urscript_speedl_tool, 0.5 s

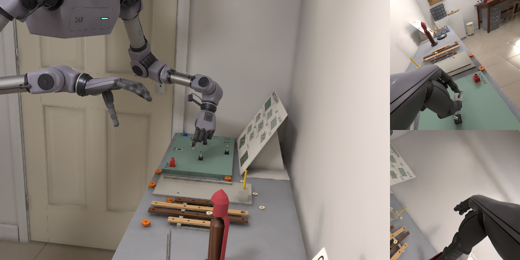R -161 344 1196, 65 71 -27, 75 -64 14, 96, tips 15 -12 123, 26 105 124, 5 106 125, -16 106 122, -40 102 103. L 35 594 1639, -23 97 8, -1 -8 100, 4, tips 14 -34 123, 22 -60 125, 5 -45 63, -12 -43 56, -28 -40 51. Base. Camera 690, 2 31 95, 100 -6 0

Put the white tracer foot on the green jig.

speedl(in_tool([0.000, 0.000, 0.000, 0.00, 0.00, 0.00]), a=5) # right
rq_move(0) # right
set_thumb([0.000, 0.000, 0.000]) # right
set_index([0.000, 0.000, 0.000]) # right
set_middle([0.000, 0.000, 0.000]) # right
set_ring([0.000, 0.000, 0.000]) # right
set_little([0.000, 0.000, 0.000]) # right
speedl(in_tool([0.075, 0.190, 0.071, -0.09, 0.83, -0.27]), a=5) # left
rq_move(255) # left
set_thumb([0.000, 0.000, 0.000]) # left
set_index([0.000, 0.000, 0.000]) # left
set_middle([0.000, 0.000, 0.000]) # left
set_ring([0.000, 0.000, 0.000]) # left
set_little([0.000, 0.000, 0.000]) # left
set_base([0.000, 0.000, 0.000])
